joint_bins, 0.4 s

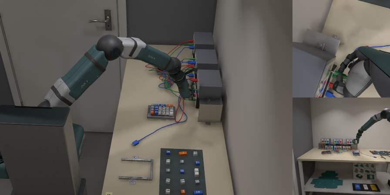R joints 54 46 81 27 147, 485 -573 132, 74 -46 -49, -55 1 -84, 1, tips 18 34 107, 20 54 109, 7 45 62. Torso joints 665. Base. Camera -987 -426 1184, 80 5 -60, 6 -100 0

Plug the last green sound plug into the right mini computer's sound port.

129 131 122 131 129 0 128 128 128 128 128 128 128 128 128 128 128 128 128
